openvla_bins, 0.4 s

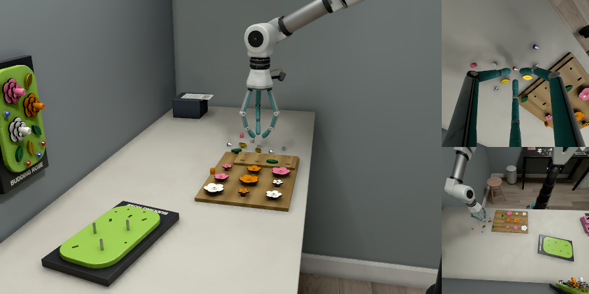R 117 -42 1344, 1 94 35, -2 35 -94, 24, tips 0 -19 200, 16 9 199, -16 9 199. Base. Camera 1260, -1 -94 -35

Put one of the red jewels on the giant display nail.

129 148 142 128 136 132 36 128 128 128 128 128 128 128 128 128 128 128 128
